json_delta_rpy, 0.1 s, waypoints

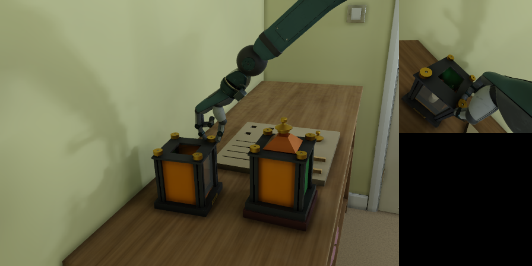R 559 -431 953, 0 1 -100, 74 -67 0, 13, tips 17 27 125, 15 65 125, 7 44 69. Base. Camera 910 432 1353, -32 -87 -38, -93 37 -6

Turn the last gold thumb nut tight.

{"arm": {"position": {"x": -0.3, "y": -0.4, "z": 0.0}, "rotation": {"roll": -0.5, "pitch": -0.2, "yaw": -0.6}, "grip": 0.13, "thumb": {"thumb_x": -13.8, "thumb_y": 1.7, "thumb_z": -0.1}, "index": {"index_x": 12.2, "index_y": -1.9, "index_z": -0.2}, "middle": {"middle_x": 0.0, "middle_y": 0.0, "middle_z": -0.8}}}
